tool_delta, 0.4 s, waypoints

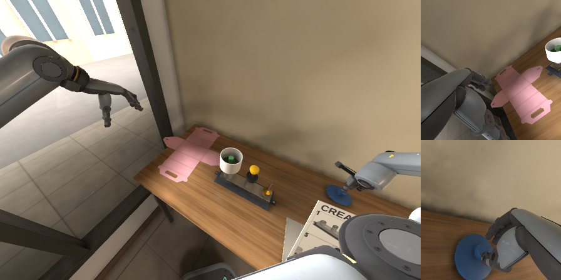R 631 605 320, 0 100 0, 89 0 47, 26, tips 17 26 123, 25 68 124, 6 68 124, -13 40 66. L -300 270 413, 0 100 0, -52 1 -86, 96, tips 17 13 122, 29 -106 123, 6 -107 125, -18 -107 121. Base. Camera 1504, 0 69 73, 100 0 0

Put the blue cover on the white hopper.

R499502516499501500513t500492500i501508500m500508500r500500500 L501500500
